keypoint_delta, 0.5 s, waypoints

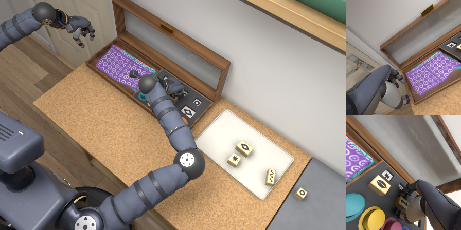R 18 1032 689, 14 99 -7, 63 -4 77, 33, tips 14 23 125, 24 71 126, 6 70 125, -10 41 63, -21 39 58. L -327 913 874, 7 100 -5, -64 0 -77, 19, tips 15 -23 124, 15 -70 126, 6 -43 74, -10 -41 66, -21 -39 60. Base. Camera 1081, 2 86 51, 100 -2 0

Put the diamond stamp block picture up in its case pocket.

R504488498484502493501502515t501493500i500507500m500507500r500499502l500500502 L500500500503500503497500497t500499500i500500500m500500500r500500500l500500500 B500500500
